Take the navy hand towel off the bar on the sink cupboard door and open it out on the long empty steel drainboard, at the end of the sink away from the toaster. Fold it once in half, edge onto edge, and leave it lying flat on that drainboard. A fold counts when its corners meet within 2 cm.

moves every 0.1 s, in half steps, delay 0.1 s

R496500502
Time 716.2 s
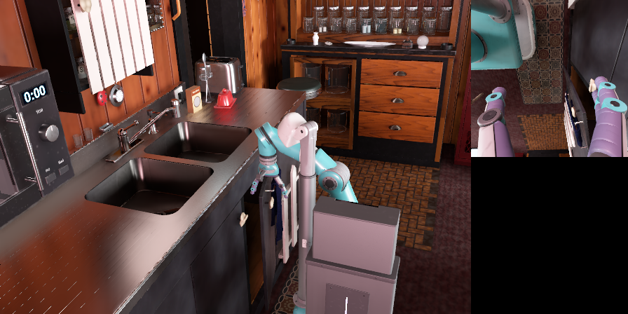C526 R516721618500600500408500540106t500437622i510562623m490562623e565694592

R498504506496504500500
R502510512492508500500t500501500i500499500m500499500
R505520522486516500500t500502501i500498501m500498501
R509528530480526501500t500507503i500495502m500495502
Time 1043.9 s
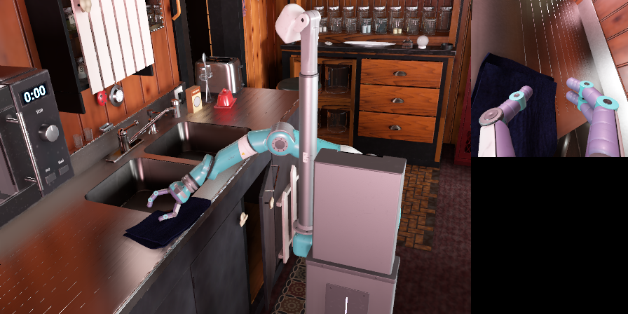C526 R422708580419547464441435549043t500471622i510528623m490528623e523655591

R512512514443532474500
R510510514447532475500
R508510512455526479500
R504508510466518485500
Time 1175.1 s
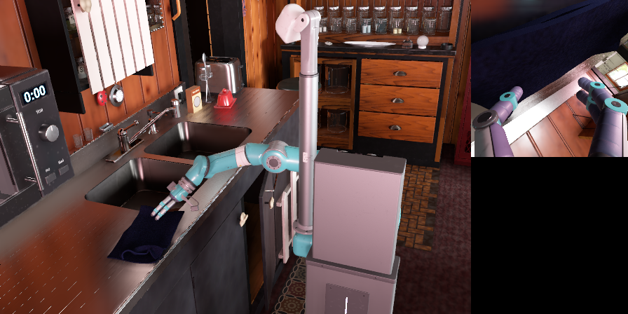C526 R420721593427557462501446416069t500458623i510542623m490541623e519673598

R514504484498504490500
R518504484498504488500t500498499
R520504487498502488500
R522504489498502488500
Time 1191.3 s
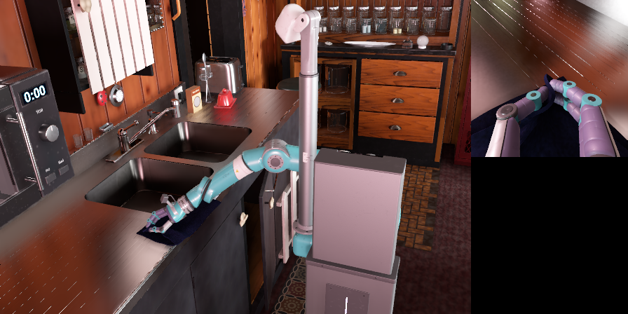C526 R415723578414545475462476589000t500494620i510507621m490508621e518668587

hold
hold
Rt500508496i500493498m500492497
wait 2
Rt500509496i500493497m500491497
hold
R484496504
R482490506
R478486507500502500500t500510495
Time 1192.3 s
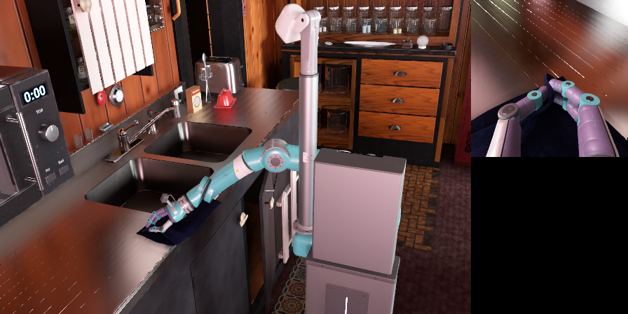C526 R414723578414545475462476589000t500494620i510506622m490508622e518668587

R474488511500502502500m500491496
R468492513500502502500
R464496517498502502500
R462500517498502504500
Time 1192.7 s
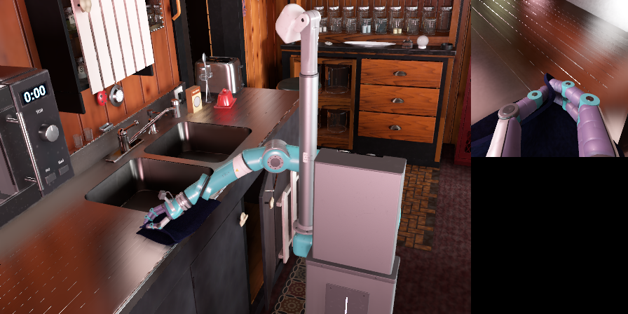C526 R412720580413544477464476590000t500495620i510506622m490507622e517671587

R462504517498504504500
R464506515498504504500
R466508511500504504500
R470508509
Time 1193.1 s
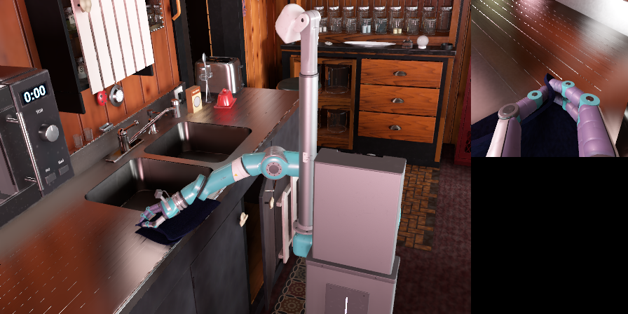C526 R408721583411541479467476591000t500495620i510506622m490507622e516677588

hold
hold
hold
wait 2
R476502503
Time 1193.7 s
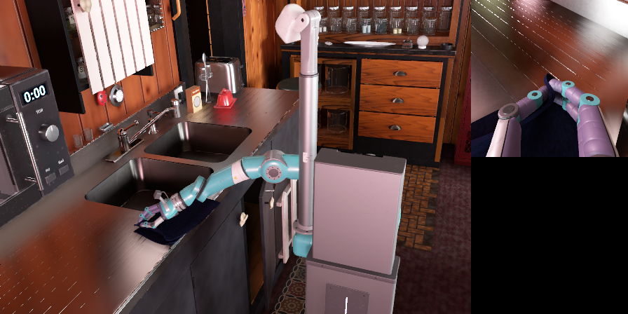C526 R407721583411540480468475592000t500495620i510506622m490507622e516679588

hold
R476502503
hold
hold
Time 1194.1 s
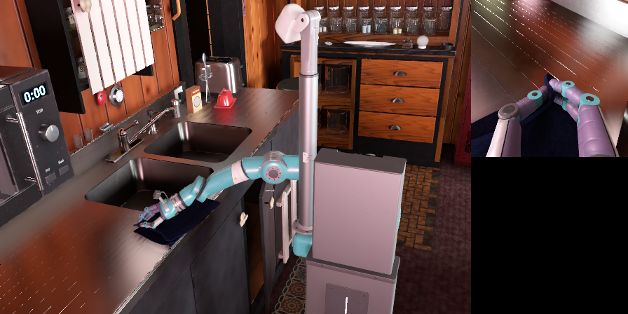C526 R407721583411540480468475591000t500495620i510506622m490507622e516680588

R478506503
R480510501
R480510501
R478508503i500493497
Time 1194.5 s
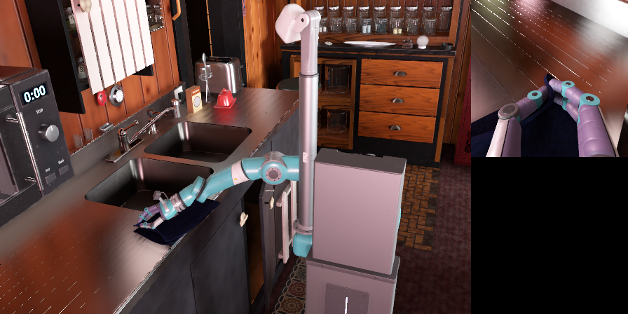C526 R407722583411540480468475591000t500495620i510506622m490507622e516680588

R478506503t500505497i500496498m500494497
Rt500498500i500501500m500500499
Rt500493502i500505502m500504501
Rt500493502i500506501m500505501
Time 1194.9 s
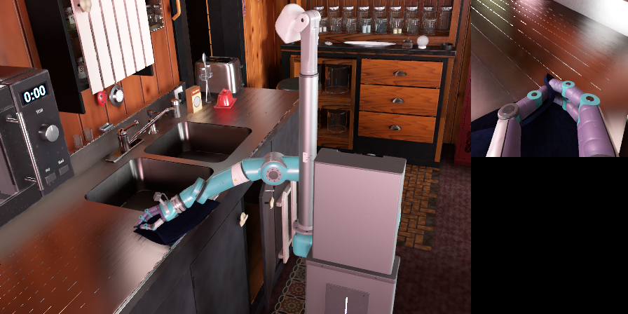C526 R407723583411540480468475591000t500493620i510507622m490508622e516680588

Rt500494502i500505501
Rt500495500i500505500m500505500
Rt500497500
Rt500498500
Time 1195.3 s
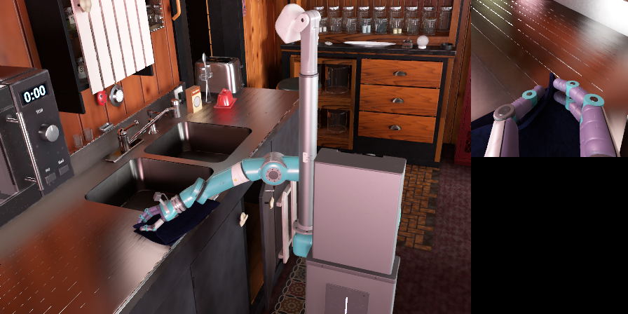C526 R407723583411540480468475591013t500486622i510513623m490513623e516680588

hold
Rt500497500i500503500m500503500
Ri500503500
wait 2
Rt500496500i500504500m500503500
Ri500503500
hold
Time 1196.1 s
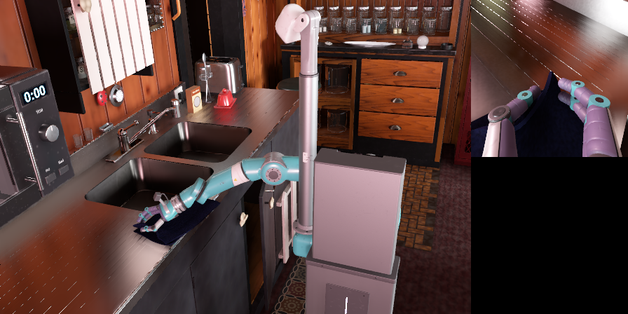C526 R407723583411540480468475591025t500479622i510519623m490519623e516680588

Rt500499500
R478500505t500497500i500503500m500504500
Ri500503500
hold
hold
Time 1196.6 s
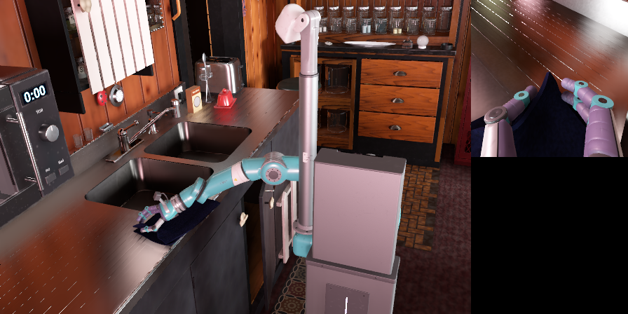C526 R407723583411540480468475592032t500476622i510523623m490523623e516680588

Rt500497500i500504500m500503500
hold
hold
Ri500501500
Rt500497500i500503500m500503500
Rt500497500m500503500
hold
hold
Rt500496500i500504500m500504500
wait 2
